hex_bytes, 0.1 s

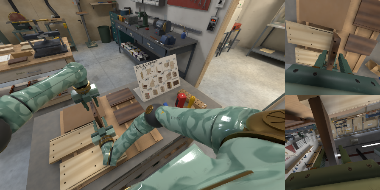R -247 545 335, -50 0 86, -86 0 -50, 40. L -268 456 370, 1 100 -1, 87 0 50, 40. Base. Head -30 45. Camera 1553, 0 71 71, 100 0 0

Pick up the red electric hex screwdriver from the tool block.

7F77D471B7FF82380EA377E37C374180C829877A3C800800800800800
